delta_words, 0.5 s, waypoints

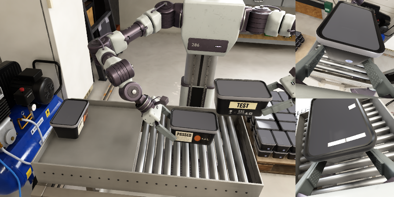R 105 658 724, 72 69 -10, -13 0 -99, 98. L 392 510 694, -85 53 3, 6 4 100, 97. Camera 736, 1 58 81, 100 -1 0

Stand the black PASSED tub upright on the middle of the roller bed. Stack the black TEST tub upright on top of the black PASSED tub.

R right 5 down 6 tipaway 0 close 10 L up 1 tipaway 0 close 40
